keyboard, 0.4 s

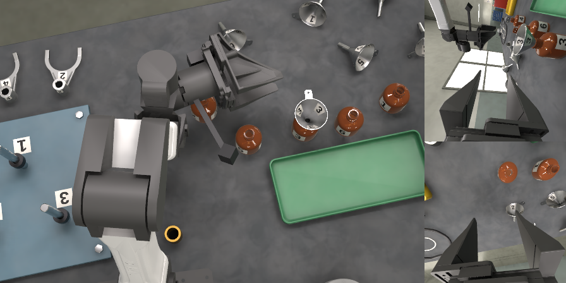R 421 822 416, 0 100 -8, -99 -1 -12, 75. L 70 822 334, 93 5 38, -6 100 3, 52. Camera 946, -3 96 28, 100 3 0

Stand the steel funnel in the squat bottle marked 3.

L> a36 r34 w2 z23
